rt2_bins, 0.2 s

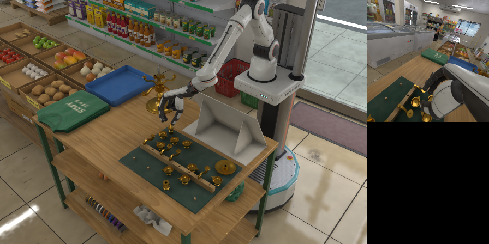R 755 -64 1004, 36 4 -93, 20 -98 3, 29, tips 22 42 177, 34 91 178, 9 92 178, -14 57 94, -30 55 85. Base. Camera 1680 960 2041, -56 -56 -61, -70 71 -1

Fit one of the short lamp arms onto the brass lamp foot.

0 139 143 112 128 126 111 201 128 128 128 128 128 128 128 128 128 128 128 128 128 128 128 128 128 128
